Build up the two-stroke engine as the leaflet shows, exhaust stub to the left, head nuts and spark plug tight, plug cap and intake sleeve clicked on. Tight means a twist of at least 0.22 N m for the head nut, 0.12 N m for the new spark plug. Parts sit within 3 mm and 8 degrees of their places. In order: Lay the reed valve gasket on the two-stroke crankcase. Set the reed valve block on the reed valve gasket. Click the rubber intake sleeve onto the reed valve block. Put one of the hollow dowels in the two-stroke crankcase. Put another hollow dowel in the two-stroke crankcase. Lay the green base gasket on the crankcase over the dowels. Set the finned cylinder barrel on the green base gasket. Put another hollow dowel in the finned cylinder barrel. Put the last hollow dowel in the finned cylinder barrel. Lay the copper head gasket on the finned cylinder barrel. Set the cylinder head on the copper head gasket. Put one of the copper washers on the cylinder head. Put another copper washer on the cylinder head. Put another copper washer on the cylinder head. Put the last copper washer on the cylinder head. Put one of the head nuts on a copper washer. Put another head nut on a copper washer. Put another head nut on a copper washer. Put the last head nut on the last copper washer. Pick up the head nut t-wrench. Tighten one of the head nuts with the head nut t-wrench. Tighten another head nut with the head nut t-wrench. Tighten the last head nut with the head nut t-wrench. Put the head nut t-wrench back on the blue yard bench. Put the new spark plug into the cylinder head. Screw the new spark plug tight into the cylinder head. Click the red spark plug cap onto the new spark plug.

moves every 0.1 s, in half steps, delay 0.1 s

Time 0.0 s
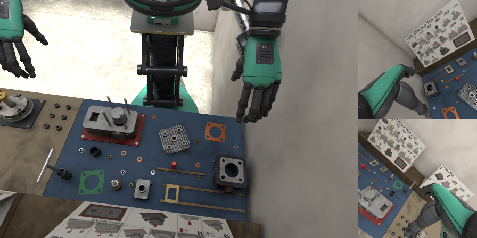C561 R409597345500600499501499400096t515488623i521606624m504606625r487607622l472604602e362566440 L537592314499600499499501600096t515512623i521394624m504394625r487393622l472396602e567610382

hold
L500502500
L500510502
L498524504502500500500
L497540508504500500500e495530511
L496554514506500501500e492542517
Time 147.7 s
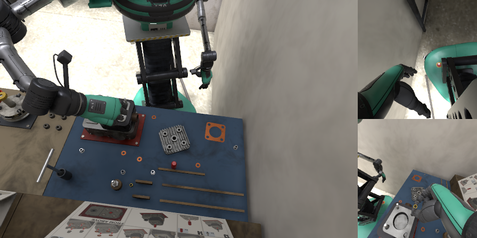C561 R457634328505591542599500488001t515535624i516559625m506544572r490540564l479539557e378595372 L537723439460576552443436551096t515512623i521394624m504394625r487393622l472396602e531632502

hold
hold
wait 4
R502508500
R502516502
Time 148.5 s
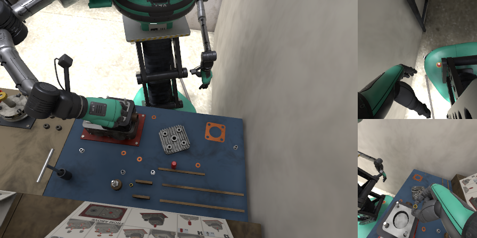C561 R457635328505591542599500488001t515535624i516559625m506544572r490540564l479539557e378595372 L537723439460576552443436551096t515512623i521394624m504394625r487393622l472396602e531632502

R500516502
R500510500
R500508498
R500506500
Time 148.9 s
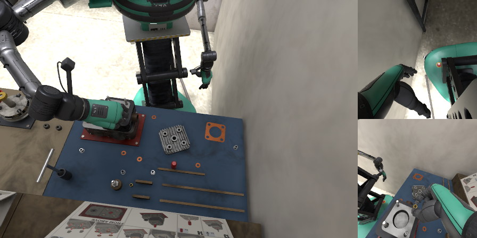C561 R457638328505590542599500488001t515535624i516559625m506544572r490540564l479539557e378596372 L537723439460576552443436551096t515512623i521394624m504394625r487393622l472396602e531632502

R500504500
hold
hold
hold
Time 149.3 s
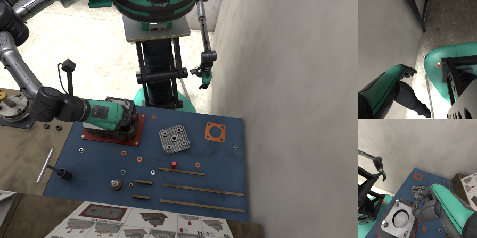C561 R457639328505591542599500488001t515535624i516559625m506544572r490540564l479539557e378596372 L537723439460576552443436551096t515512623i521394624m504394625r487393622l472396602e531632502

R500516500
R500532500
R500538500
R500532500
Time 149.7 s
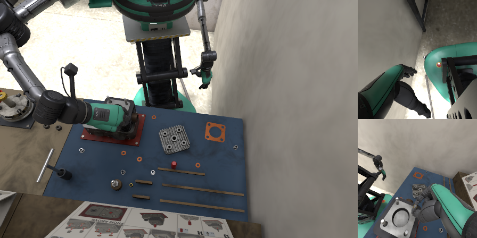C561 R457644328505590542599500488001t515535624i516559625m506544572r490540564l479539557e378598372 L537723439460576552443436551096t515512623i521394624m504394625r487393622l472396602e531632502

R500518500
hold
R500500500
hold
Rt500501500i500499500
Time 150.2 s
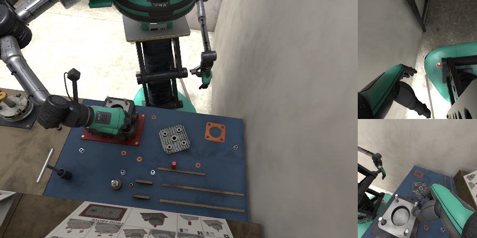C561 R457646328505590542599500488001t515535624i516559625m506544572r490540564l479539557e378599373 L537723439460576552443436551096t515512623i521394624m504394625r487393622l472396602e531632502

hold
Rt500499500i500501500
Rt500499500i500502500
Rt500498500i500503500
